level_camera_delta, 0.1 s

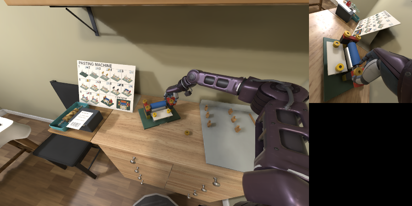R 93 408 458, -2 100 0, -90 -2 44, 26, tips 12 13 104, 12 66 106, 5 36 62, -8 33 55, -18 34 49. Base. Camera 525, 0 68 73, 100 0 0

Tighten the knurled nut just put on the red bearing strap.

R481500501502500504501t499500500i500501499m500500500r500500500l500500500 B500500500
